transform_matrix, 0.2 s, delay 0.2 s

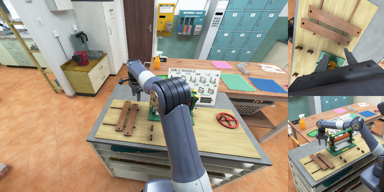R 564 291 171, 0 -1 -100, 77 64 0, 54. Base. Camera 25 166 662, 75 10 -66, 14 -99 0
matrix: -0.644 0.765 0.003 0.564 0.765 0.644 -0.009 0.291 -0.009 -0.004 -1.000 0.171; gripper: 0.054
base: 0.000 0.000 0.000

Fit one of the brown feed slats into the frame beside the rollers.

matrix: -0.978 0.208 0.004 0.535 0.208 0.978 0.001 0.360 -0.004 0.002 -1.000 0.114
